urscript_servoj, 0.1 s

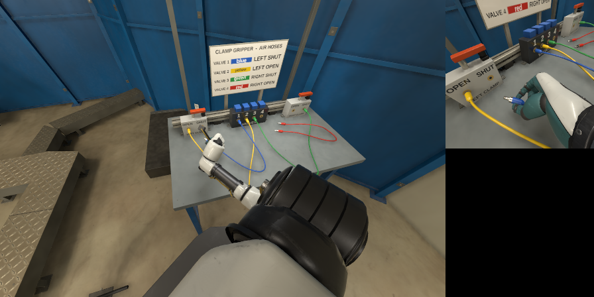R joints 1 20 91 -24 -59 120, 494 -451 61, 70 1 -72, -2 -100 -4, 4, tips 16 33 124, 16 59 126, 7 45 63, -10 43 56, -22 41 51. Torso joints 438. Base. Head -48 49. Camera 44 -62 688, 44 -49 -76, -74 -67 0
servoj([0.0202, 0.3452, 1.5896, -0.4269, -1.0231, 2.0941])
rq_move(245)
set_thumb([0.016, 0.033, 0.124])
set_index([0.016, 0.059, 0.126])
set_middle([0.007, 0.045, 0.063])
set_ring([-0.010, 0.043, 0.056])
set_little([-0.022, 0.041, 0.051])
set_torso([0.438])
set_base([0.000, 0.000, 0.0000])
set_head([-0.8395, 0.8557])

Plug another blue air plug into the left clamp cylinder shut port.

servoj([0.1010, 0.3063, 1.5280, -0.4728, -1.1027, 2.1895])
rq_move(255)
set_thumb([0.017, 0.043, 0.121])
set_index([0.017, 0.051, 0.123])
set_middle([0.007, 0.045, 0.062])
set_ring([-0.010, 0.044, 0.056])
set_little([-0.021, 0.041, 0.052])
set_base([0.000, 0.000, -0.0001])
